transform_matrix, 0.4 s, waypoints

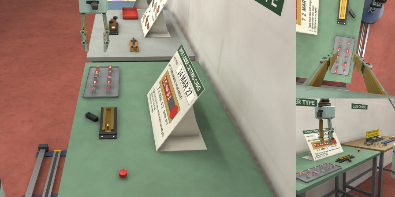R 727 -391 225, -2 1 -100, 0 100 1, 71. Camera -664 -506 758, 86 -8 -51, -8 -100 2
matrix: -1.000 0.002 -0.021 0.727 0.002 1.000 0.006 -0.391 0.021 0.006 -1.000 0.225; gripper: 0.071

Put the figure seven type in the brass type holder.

matrix: -1.000 0.004 0.000 0.796 0.004 1.000 -0.002 -0.374 0.000 -0.002 -1.000 0.078; gripper: 0.036
